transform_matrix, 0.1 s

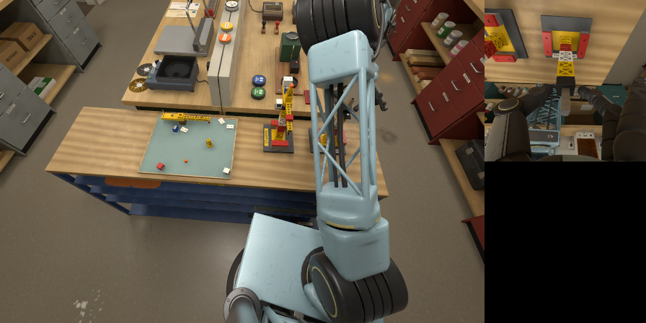R 703 -24 1078, -37 -9 -93, 20 -98 2, 47, tips 0 -36 176, 30 121 161, 0 34 178, -30 123 158. Base. Camera 4 222 1698, 47 13 -87, 28 -96 0
matrix: 0.908 0.198 -0.368 0.703 0.178 -0.980 -0.089 -0.024 -0.379 0.016 -0.925 1.078; gripper: 0.047; thumb: 0.000 -0.036 0.176; index: 0.030 0.121 0.161; middle: 0.000 0.034 0.178; ring: -0.030 0.123 0.158
base: 0.000 0.000 0.000

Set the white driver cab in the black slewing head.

matrix: 0.908 0.198 -0.368 0.709 0.178 -0.980 -0.089 -0.022 -0.378 0.016 -0.926 1.094; thumb: 0.000 -0.036 0.175; index: 0.030 0.125 0.157; ring: -0.030 0.125 0.157
